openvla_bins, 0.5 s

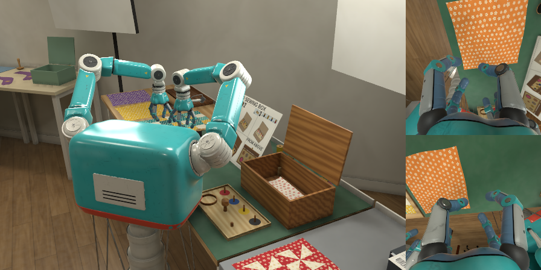R -82 -47 1693, 2 91 42, -48 38 -79, 30, tips 0 -22 123, 37 0 124, 0 21 123, -77 0 120. L -198 -83 1782, 2 91 42, 48 -38 79, 29, tips 0 21 123, 36 0 123, 0 -21 123, -75 0 122. Base. Camera 825, -3 -92 -40

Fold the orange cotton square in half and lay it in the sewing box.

120 125 151 129 154 140 65 128 127 128 173 128 118 128 130 128 114 128 119 133 120 162 129 155 140 67 128 129 128 173 128 118 128 127 128 111 128 117 128 128 128
